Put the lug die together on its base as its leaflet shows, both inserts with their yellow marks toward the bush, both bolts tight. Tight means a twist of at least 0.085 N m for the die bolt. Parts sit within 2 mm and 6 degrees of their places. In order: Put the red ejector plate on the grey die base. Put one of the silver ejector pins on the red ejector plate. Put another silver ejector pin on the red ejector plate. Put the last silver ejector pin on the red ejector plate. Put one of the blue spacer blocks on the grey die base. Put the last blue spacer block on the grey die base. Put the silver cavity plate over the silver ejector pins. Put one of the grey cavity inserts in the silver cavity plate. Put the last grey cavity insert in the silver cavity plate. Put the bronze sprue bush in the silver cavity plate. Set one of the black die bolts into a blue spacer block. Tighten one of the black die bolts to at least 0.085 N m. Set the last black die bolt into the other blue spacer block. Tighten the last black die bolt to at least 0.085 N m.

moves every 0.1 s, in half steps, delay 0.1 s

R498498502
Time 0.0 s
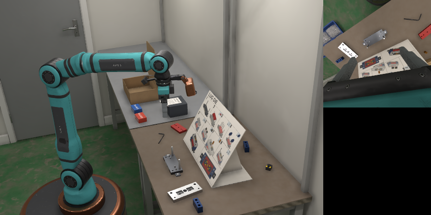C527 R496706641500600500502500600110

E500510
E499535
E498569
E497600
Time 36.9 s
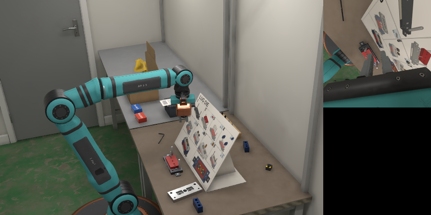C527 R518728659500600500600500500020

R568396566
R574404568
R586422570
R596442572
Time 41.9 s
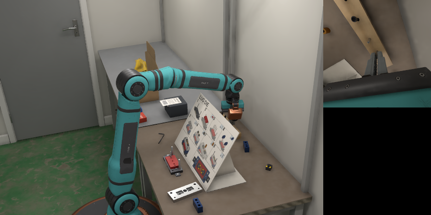C527 R581761700500600500600500500005

R472370502
R456368506
R436372508
R418384512
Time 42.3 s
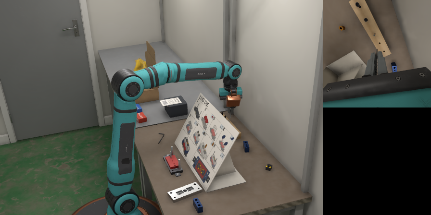C527 R578742701500600500600500500005

R400396512
R386414512
R376428508
R368446502
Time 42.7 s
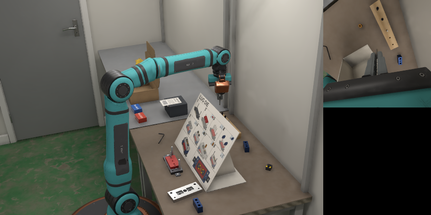C527 R563724703501600500600499500005

R362460496
R360480482
R364498466
R374518444
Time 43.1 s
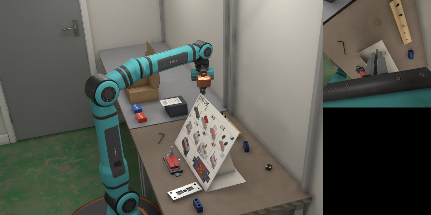C527 R541717703501600500600499500005

R386534424
R404544408
R420550394
R432550386
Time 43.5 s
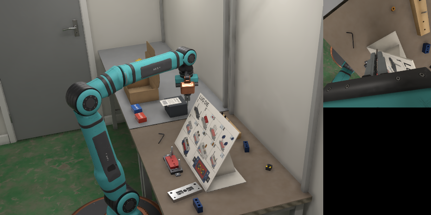C527 R521721693500600500600500500005

R440550378
R446546374
R452546372
R456546372
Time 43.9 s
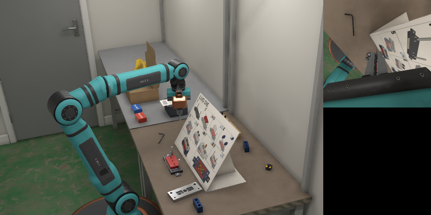C527 R511730673500600501600500500005

R460548372
R462556374
R466568380
R472582396
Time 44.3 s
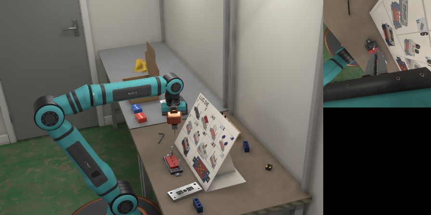C527 R504738652500600501600500500005

R478594416
R486590442
R492576466
R498550484
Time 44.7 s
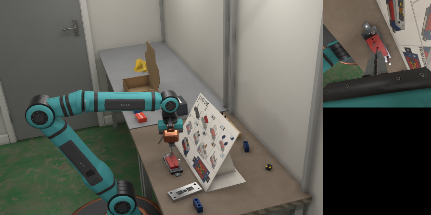C527 R500753637500600501600500500005

R500526494
R500510498
hold
hold
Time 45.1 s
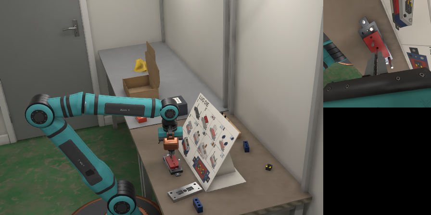C527 R500759635500600500600500500005

hold
hold
hold
R502500502
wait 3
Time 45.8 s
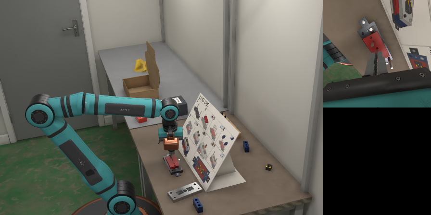C527 R500760635500600500600500500005

hold
R500500502
R500504502
R500506500
R500508500
R500510500
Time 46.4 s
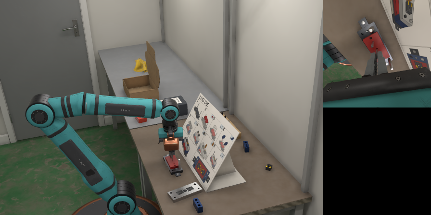C527 R500761635500600500600500500005

R500510500
R500510500
R500510500
R500512500
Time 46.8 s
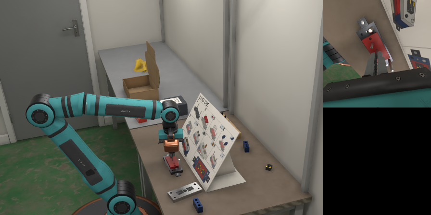C527 R500763635500600500600500500005

R498512500
R498510500
hold
hold
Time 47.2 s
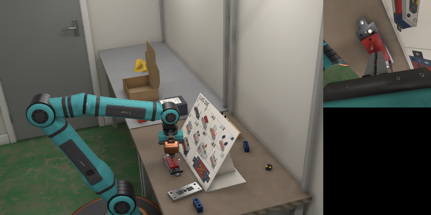C527 R500765635500600500600500500005

R500500500500500500515
hold
hold
hold
